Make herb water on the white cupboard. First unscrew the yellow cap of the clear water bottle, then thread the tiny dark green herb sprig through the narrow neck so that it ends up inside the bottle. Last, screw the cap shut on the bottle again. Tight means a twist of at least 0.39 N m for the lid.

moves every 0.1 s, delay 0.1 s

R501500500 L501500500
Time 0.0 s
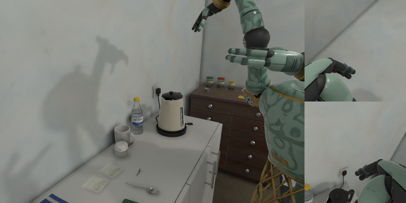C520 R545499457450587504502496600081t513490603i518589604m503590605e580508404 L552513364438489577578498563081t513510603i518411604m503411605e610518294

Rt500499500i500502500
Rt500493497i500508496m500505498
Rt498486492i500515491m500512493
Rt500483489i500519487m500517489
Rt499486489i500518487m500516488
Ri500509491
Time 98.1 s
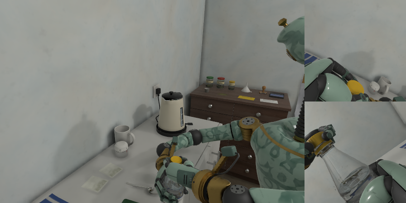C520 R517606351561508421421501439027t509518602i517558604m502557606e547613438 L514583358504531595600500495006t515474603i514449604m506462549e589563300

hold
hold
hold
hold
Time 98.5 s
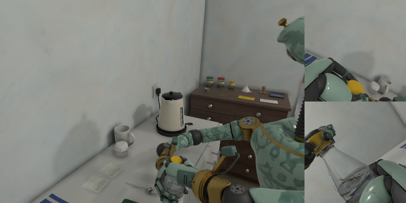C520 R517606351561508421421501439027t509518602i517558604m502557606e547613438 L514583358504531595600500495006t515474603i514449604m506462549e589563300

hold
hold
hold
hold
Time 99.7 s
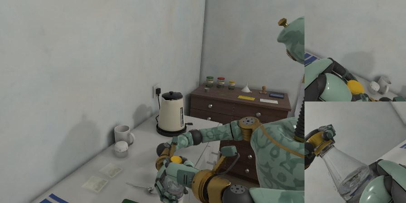C520 R517606351561508421421501439027t509518602i517558604m502557606e547613438 L514583358504531595600500495006t515474603i514449604m506462549e589563300

hold
hold
hold
hold
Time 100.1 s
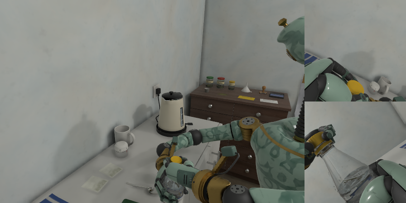C520 R517606351561508421421501439027t509518602i517558604m502557606e547613438 L514583358504531595600500495006t515474603i514449604m506462549e589563300

hold
hold
hold
Lt498464479i505532480
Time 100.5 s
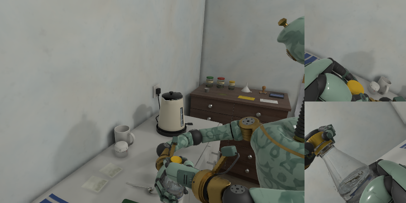C520 R517606351561508421421501439027t509518602i517558604m502557606e547613438 L514583358504531595600500495006t515474603i514449604m506462549e589563300

hold
hold
hold
hold
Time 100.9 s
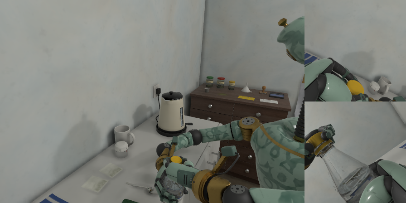C520 R517606351561508421421501439027t508518602i517558604m502557606e547613438 L514583358504531595600500495006t515474603i515449604m506462549e589563300

hold
hold
hold
hold
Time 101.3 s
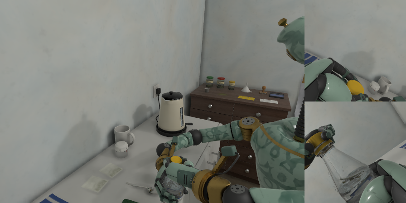C520 R517606351561508421421501439027t508518602i517558604m502557606e547613438 L514583358504531595600500495006t515474603i515449604m506462549e589563300

hold
hold
hold
hold
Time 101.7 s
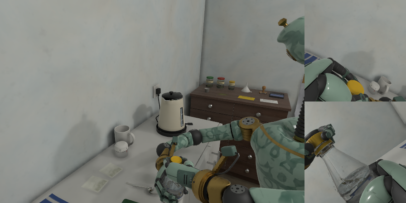C520 R517606351561508421421501439027t508518602i517558604m502557606e547613438 L514583358504531595600500495006t515474603i515449604m506462549e589563300

L502499499500501500500t498478491i502519491m500500502
L502499498t500498500i500502500m500500501
Rt510545477i499465485 L502499497500500500500t500501500i500499500
L502499496t500499499i501500500
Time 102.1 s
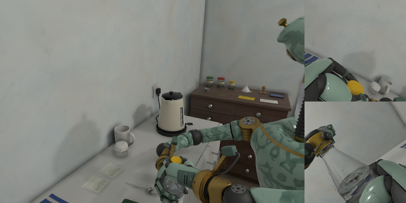C520 R517606351561508421421501439027t509518602i517558604m502556606e547613438 L514583357503531595600500496008t515476604i514448604m506462549e589563300

L502498493500499500500t500499499i501499500
R502499502500500500500 L502497489500498500500t500499499
R499499511500505500500 L503494483500497500500t499510500i499490501m500501504
R496498522499511501500 L503490478499495500500t498508500
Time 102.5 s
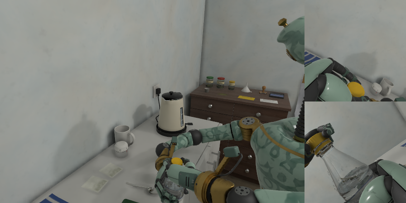C520 R517606351562509422422502438026t510519602i518559604m501556605e547612437 L514582355502531595600500498012t515478604i515445605m506462550e590562299

R493498535499517501500 L506488476497489499500t499515500i498483499m500501508
R491498544499522500500 L510487478494484498500t499504501i499493500m499501505
R490498550499526500500 L512486478492481497500t499508500i499489500m499500505
R489498551499527501500 L512485477492479497500t500503500i500496500m500500505
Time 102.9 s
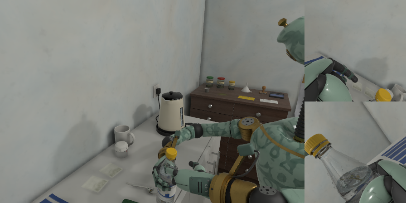C520 R512606364541509409409502459025t508519602i518558604m502555605e554611454 L516577344487535593599499514032t513491604i513429605m506464557e599557297

R490498542500523501500 L510488479493482497500t500509500i500491500
R492498531500518500500 L507491483495487498500i500495500
R493499524500515500500 L505493485496489498500
R494499522500513500500 L505494486496489498500m500499501
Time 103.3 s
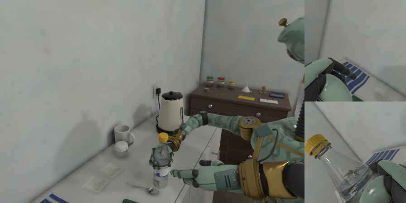C520 R507605383507507400400501493025t508519602i518558604m502555605e565602468 L519572336465545582592498540043t513498605i513421606m506464561e611547304

R497498515500508500500 L505495492t500501500e504495506
L504498498499498500500e499503493
Le496507488
L501501499e495508489
